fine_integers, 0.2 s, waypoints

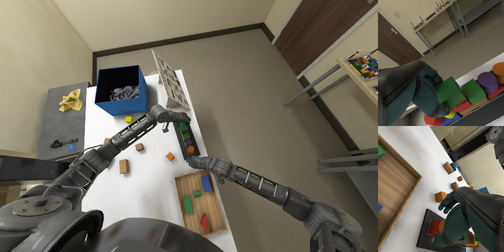R 309 -4 112, 35 13 -93, -35 94 0, 61, tips 15 9 124, 24 84 126, 6 85 125, -10 40 65. L 490 144 149, 0 -1 -100, -58 81 -1, 38, tips 15 -18 124, 24 -71 126, 6 -71 126, -10 -43 56. Base. Head 17 69. Camera 214 17 903, 35 11 -93, 30 -95 0
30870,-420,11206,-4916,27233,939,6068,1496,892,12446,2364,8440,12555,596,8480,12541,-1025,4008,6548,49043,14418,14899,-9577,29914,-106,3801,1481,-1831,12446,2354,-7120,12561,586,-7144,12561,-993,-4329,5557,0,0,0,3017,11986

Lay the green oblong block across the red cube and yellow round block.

30892,-412,11241,-4960,27314,993,6075,1502,901,12448,2361,8468,12544,592,8474,12546,-1023,4008,6558,49228,14263,14747,-9592,29895,-96,2212,1688,-4348,11840,2242,-5937,12252,581,-6049,12162,-991,-4333,5550,21,-35,-3,3024,11984
